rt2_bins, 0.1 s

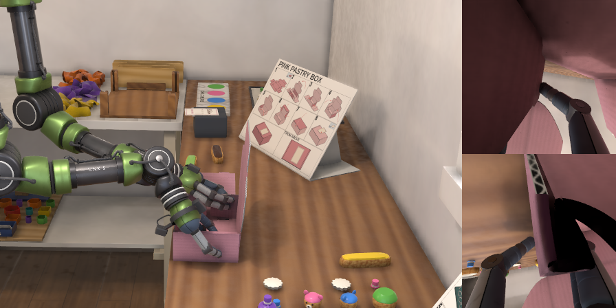R 584 -168 894, 60 13 -79, -5 99 12, 7, tips 0 -14 145, 12 11 145, -12 10 145. L 616 54 913, 88 -30 -36, 29 95 -9, 0, tips 0 7 144, 12 -7 146, -12 -7 147. Base. Camera 556 -1640 1690, 4 93 -36, 100 -3 3

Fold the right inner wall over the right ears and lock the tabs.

0 129 128 128 132 137 132 247 128 127 129 128 128 129 128 129 128 128 128 128 128 128 128 254 128 128 128 128 128 128 128 128 128 128 128 128
